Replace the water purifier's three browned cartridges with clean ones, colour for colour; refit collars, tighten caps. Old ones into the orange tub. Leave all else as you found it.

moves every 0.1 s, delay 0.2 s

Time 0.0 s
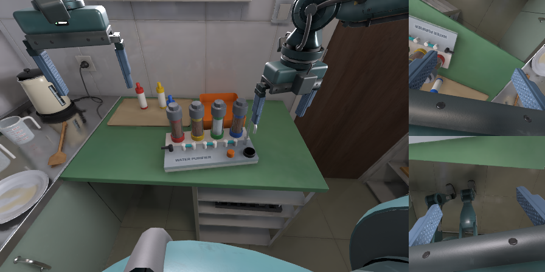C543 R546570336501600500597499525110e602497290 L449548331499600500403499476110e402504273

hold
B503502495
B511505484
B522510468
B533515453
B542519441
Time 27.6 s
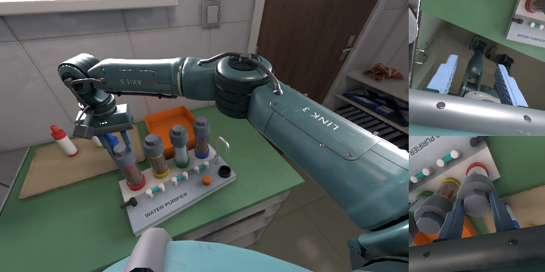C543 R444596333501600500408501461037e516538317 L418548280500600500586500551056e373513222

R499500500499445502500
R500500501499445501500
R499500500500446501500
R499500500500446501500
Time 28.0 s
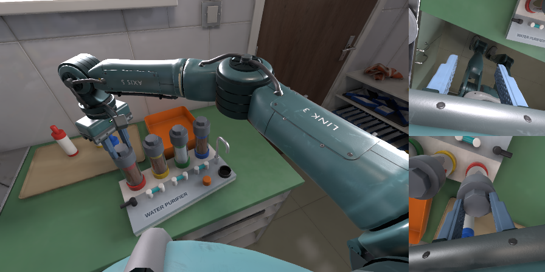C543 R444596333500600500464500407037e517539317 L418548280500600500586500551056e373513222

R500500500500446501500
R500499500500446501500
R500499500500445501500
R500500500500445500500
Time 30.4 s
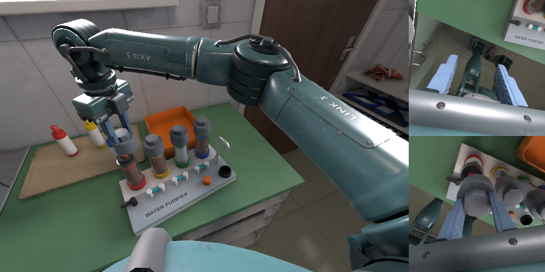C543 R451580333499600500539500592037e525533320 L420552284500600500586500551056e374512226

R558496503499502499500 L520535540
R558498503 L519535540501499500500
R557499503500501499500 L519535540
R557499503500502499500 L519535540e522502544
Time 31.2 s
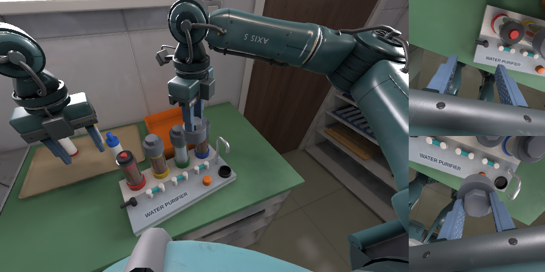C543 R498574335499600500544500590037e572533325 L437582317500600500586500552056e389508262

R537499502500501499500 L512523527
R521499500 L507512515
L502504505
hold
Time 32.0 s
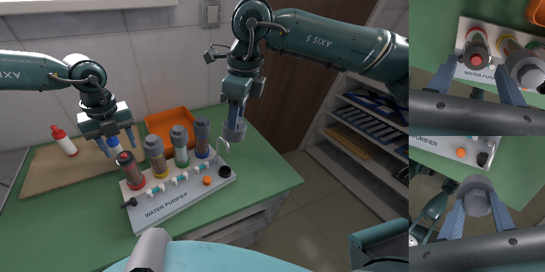C543 R521574336500600500546500589037e592534318 L444595333500600500585500553056e399516278

L499517499501500500500
L500511499
hold
hold
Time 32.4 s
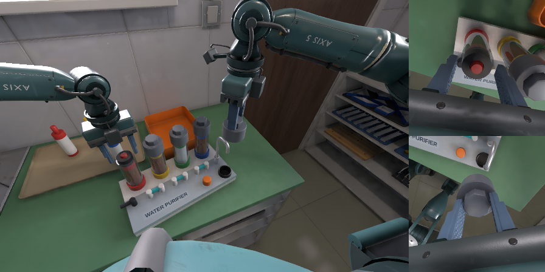C543 R521574336500600500546500589037e592534318 L444602333500600500585500553056e399519279

L500500500500500500481
hold
hold
hold
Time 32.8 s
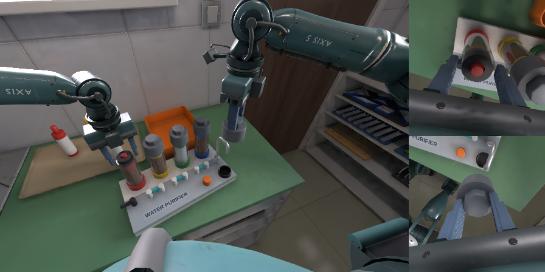C543 R521574336500600500546500589037e592534318 L444603333500600500585500553050e399519279

L500498500
L500489500500500500493
L501477500500500500504
L502468498500498500500
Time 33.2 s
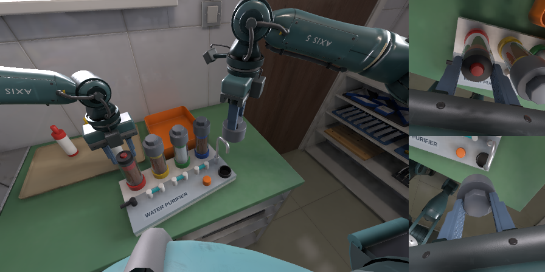C543 R521574336500600500546500589037e592534318 L444603332500600500585500553042e399519279

L504466494500496499500
L513475482500492499500e502480490
L524487470499489500500
L528504465499489500500
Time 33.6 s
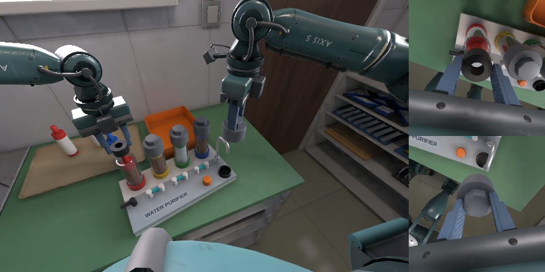C543 R521574336500600500546500589037e592534318 L446590331501600501583499556042e398514276

L527520466500490500500
L522533472500490500500
L517541479500490500500
L512546485499490499500
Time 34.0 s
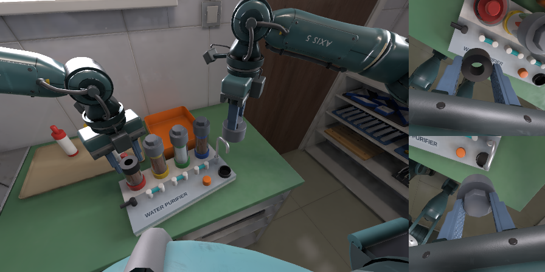C543 R521574336500600500546500589037e592534318 L457594316500600501573500569042e401508274

L508549489500490499500
L505550493500490500500e505532519
L503549496500491500500e499544517
L502543498500492500500e497539512
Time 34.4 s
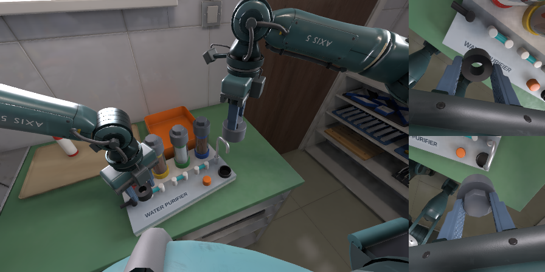C543 R521574336500600500546500589037e592534318 L461614310500600500561500579042e406514281

L500535500500494500500e498534508
L500524500e497525504
L500515500501498500500e496517501
L500507500
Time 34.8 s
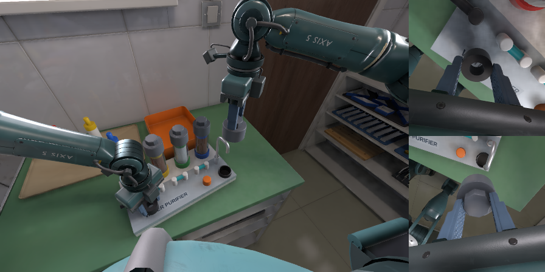C543 R521574336500600500546500589037e592534318 L462631309500600499553500585042e405530287

L499503500500500500500
hold
hold
L499501500
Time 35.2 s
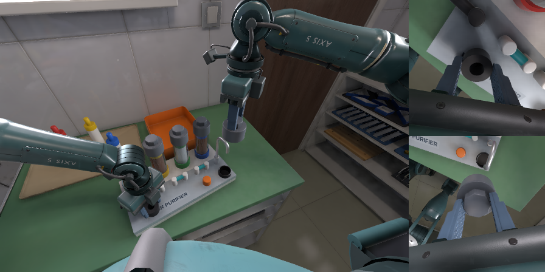C543 R521574336500600500546500589037e592534318 L462634309500600500552500585042e404535288

L499500500500500500511
hold
hold
hold
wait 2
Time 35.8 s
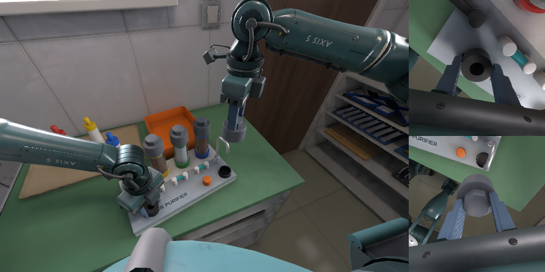C543 R521574336500600500546500589037e592534318 L462634309500600500552500585047e404535288

L501497500
L500487500501502502500
L500474500503503504500
L499461502506507509500
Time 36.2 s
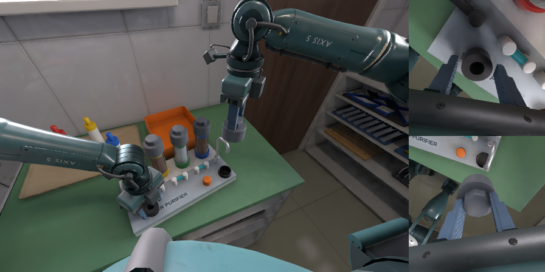C543 R521574336500600500546500589037e592534318 L462633309500600500552500585053e404535287

L497452504509510513480
L494450508512512515500e516456493
L490451512513513516500e515458490
L485456518513512515500e509464487
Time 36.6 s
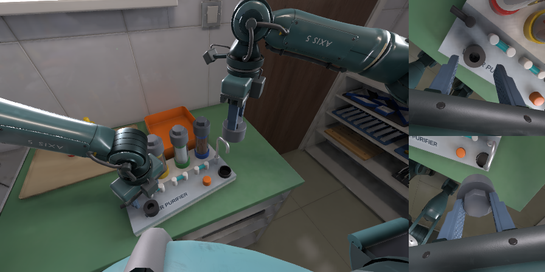C543 R521574336500600500546500589037e592534318 L461615310486598512562499578048e407523286

L481461524514512514500
L476470529515512514500
L475479532515512513500
L480494526513511511500
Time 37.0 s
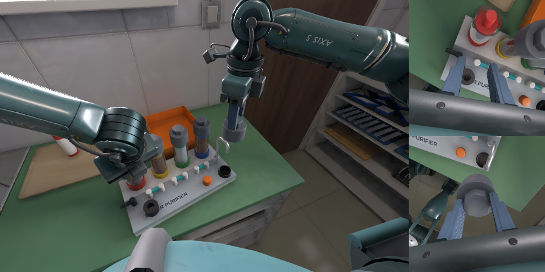C543 R521574336500600500546500589037e592534318 L454597319470588536576499565033e411507281

L487506517511509508500
L494507508507505505500e498509505
L498503502e497506503
L500500500501500500500e499501500
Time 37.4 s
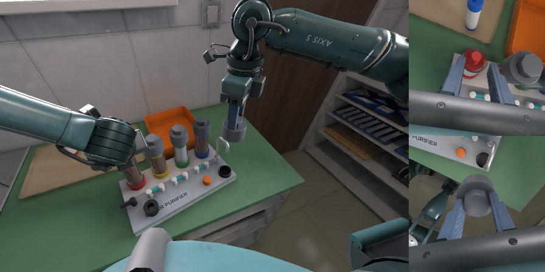C543 R521574336500600500546500589037e592534318 L446595329465575556585500553033e410505279

hold
hold
L497507504e492510503
L493513509e487522506
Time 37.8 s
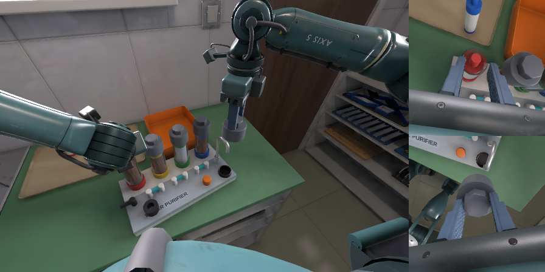C543 R521574336500600500546500589037e592534318 L446595329465574557585500552033e410506280

L491516511e484525505
L492514510e488524504
L496508506e492515502
hold
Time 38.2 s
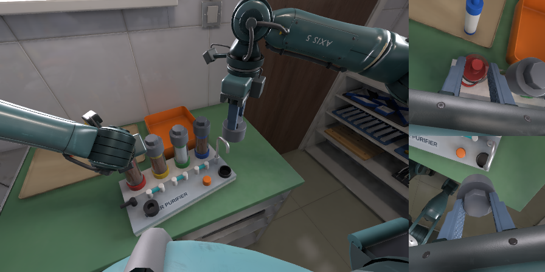C543 R521574336500600500546500589037e592534318 L444600333465574557585500552033e406514282

L500500500
L500500500500500500467
hold
hold
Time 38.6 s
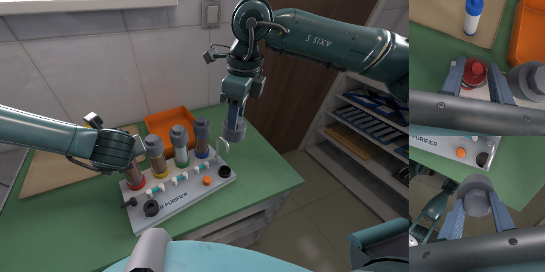C543 R521574336500600500546500589037e592534318 L443602334465574557585500552032e404517282

hold
hold
L500494500
L499489501
L499490501
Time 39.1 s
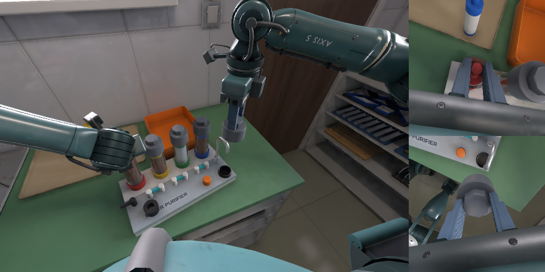C543 R521574336500600500546500589037e592534318 L443602334465574557585500552017e404517282

L500494500
hold
hold
L500484500
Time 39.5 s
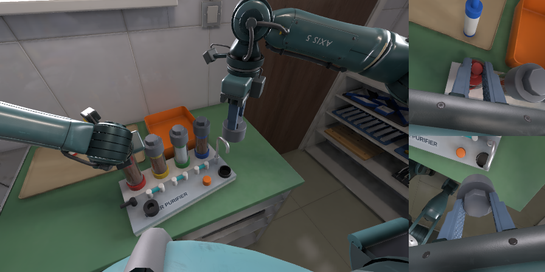C543 R521574336500600500546500589037e592534318 L443599334466575557585499552017e403516281

L500469500
L500456500e496475482
L500448499e497473479
L500445499e496474478
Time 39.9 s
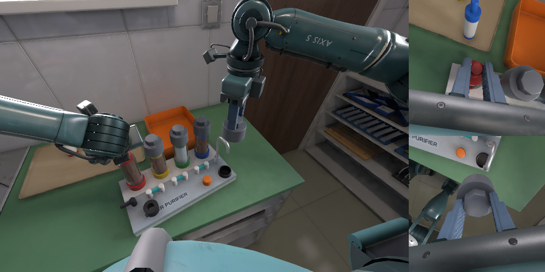C543 R521574336500600500546500589037e592534318 L443593334465575557585500552017e402513278

L500447500e497478480
L499450506500502500500e498482482
L498456516500504501500e499488487
L495478532501504501500e502500502
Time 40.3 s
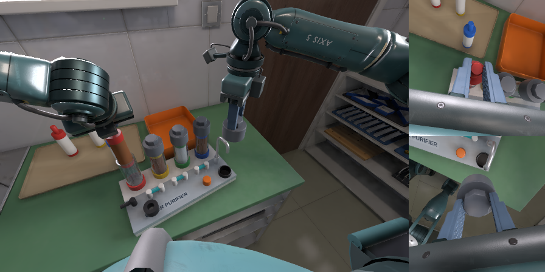C543 R521574336500600500546500589037e592534318 L443571334465575557585500553017e400502270

L493504546501504500500e505512516
L494521552500505500500e509519524
L497526550500505500500e512522527
L502528548500504500500e517523529
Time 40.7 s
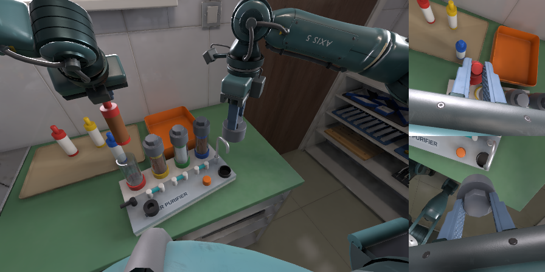C543 R521574336500600500546500589037e592534318 L441561347468574559588500548017e401502270

L508529548501504500500e521525530
L514529547501504500500e527527531
L518529546500504500500e531529530
L521529545500504500500e535531528
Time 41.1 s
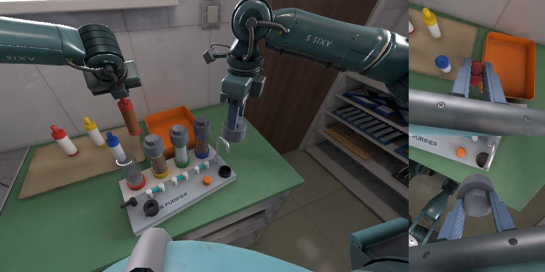C543 R521574336500600500546500589037e592534318 L442572368472574561591500542017e408511282

L523528542500504500500e538532525
L521524536500504500500
L518519528501503500500
L511511515
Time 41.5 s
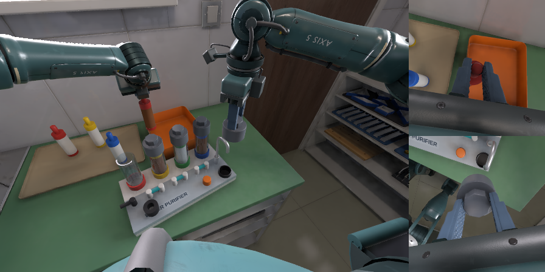C543 R521574336500600500546500589037e592534318 L450584388475575562593500537017e422524293

L505505504
hold
hold
L500511500
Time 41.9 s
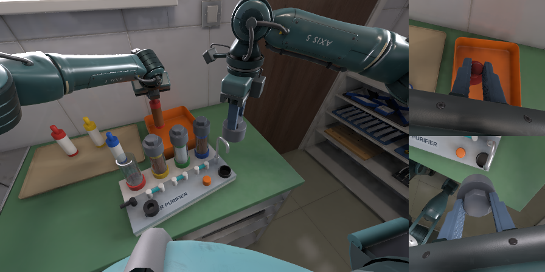C543 R521574336500600500546500589037e592534318 L455588396477574563594500535017e431531297

L500523500
L500534501
L500538501
L500533500
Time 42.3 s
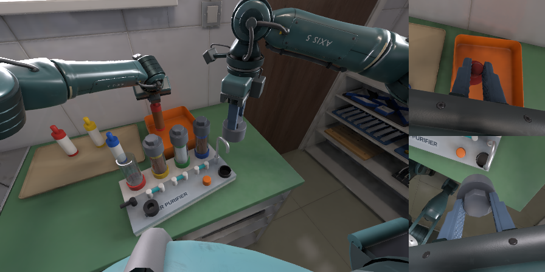C543 R521574336500600500546500589037e592534318 L455594395477574563594499535017e431534298

L500523500
L499514500
L500510499
L500505500
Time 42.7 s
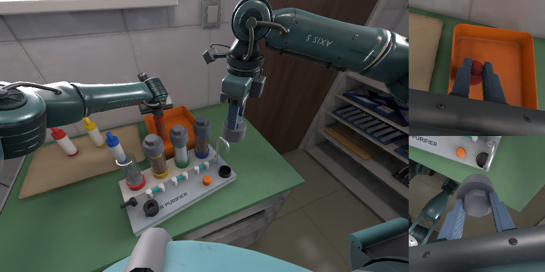C543 R521574336500600500546500589037e592534318 L455607396477574563594499535017e433542299

hold
L500503500499500500500
hold
hold
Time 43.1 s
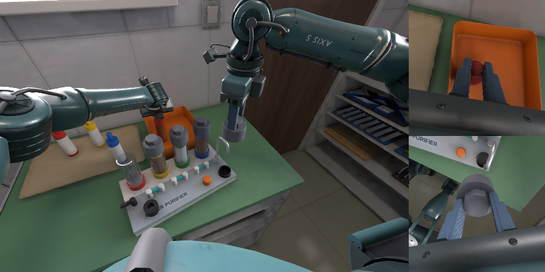C543 R521574336500600500546500589037e592534318 L455609396477574563594500535017e433544299

L500498500500500500500
hold
hold
hold
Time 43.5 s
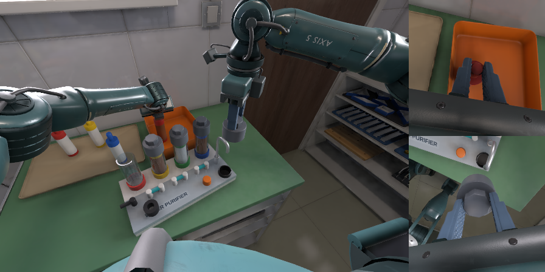C543 R521574336500600500546500589037e592534318 L455609396477574563594500535017e434543299

hold
L500498499
hold
hold
hold
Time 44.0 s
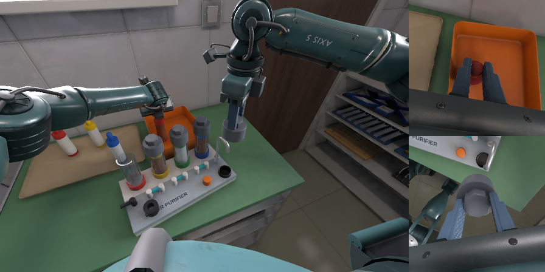C543 R521574336500600500546500589037e592534318 L455609396477574563594500535017e433543299

hold
L500501501500500500519
hold
hold
hold
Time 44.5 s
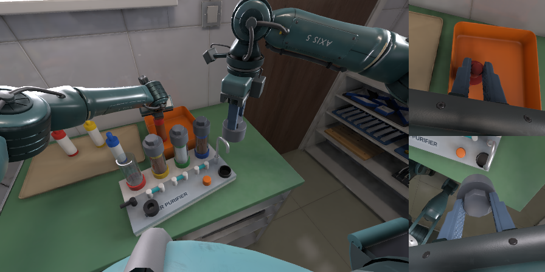C543 R521574336500600500546500589037e592534318 L455609396477574563594500535022e433543299

hold
hold
L500496500
L500487499
L493477497499499500500
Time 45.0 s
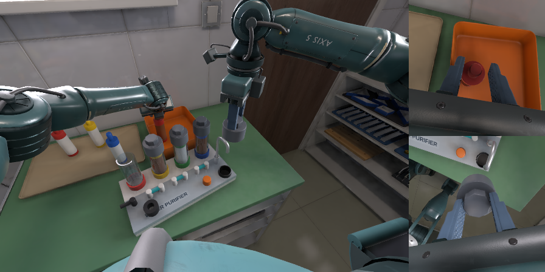C543 R521574336500600500546500589037e592534318 L455609396477574563594500535036e433543299

L478472493498497500500
L464475490498497499500
L455485487497497499500
L451494486497497499500
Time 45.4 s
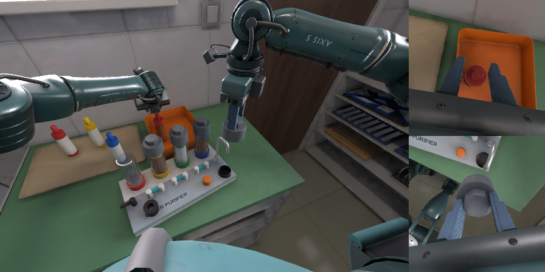C543 R521574336500600500546500589037e592534318 L451600395476575561593500536036e429537298

L450500486498497499500
L450503486498497499500
L450505485498497499500e470497484
L451505485498497499500e473497484
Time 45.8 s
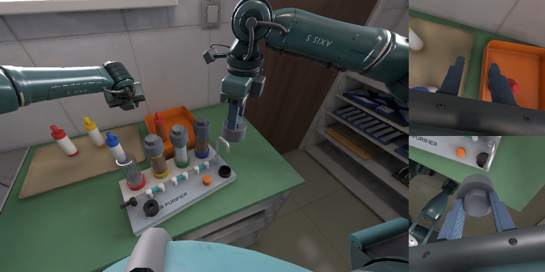C543 R521574336500600500546500589037e592534318 L431596389474578558591500541036e413532292

L450505485498497499500
L450504486498497499500
L450505485498497499500
L450505485498497499500
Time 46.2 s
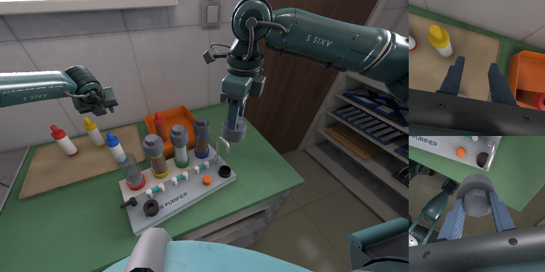C543 R521574336500600500546500589037e592534318 L409598383473580554590500544036e400532285

L450505486
L450504486499497500500
L451505485498497499500
L455504486498497499500e489504488
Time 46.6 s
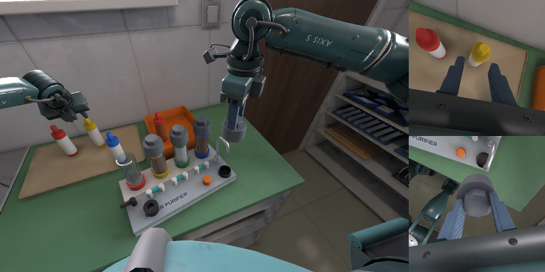C543 R521574336500600500546500589037e592534318 L387600377472581551588500548036e391534277

L462503489e492503492
L474502493499499500500
L488501496
hold
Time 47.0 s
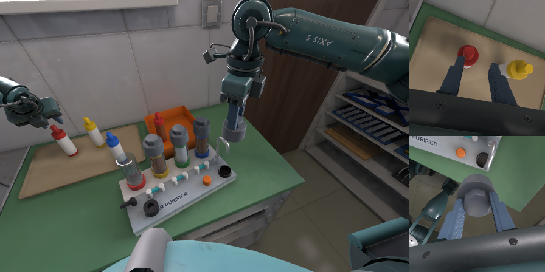C543 R521574336500600500546500589037e592534318 L368602371471583548586500551036e385536272

hold
hold
L500507507
L499514512
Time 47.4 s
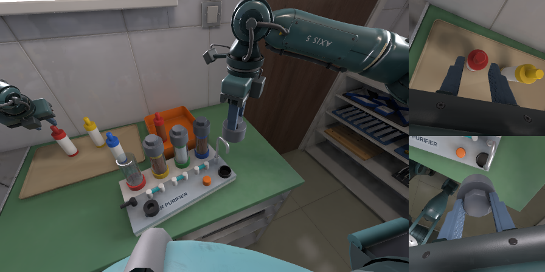C543 R521574336500600500546500589037e592534318 L365602370471583548586500552036e385537271

L497518513
L495516510
L496510505
L499503502
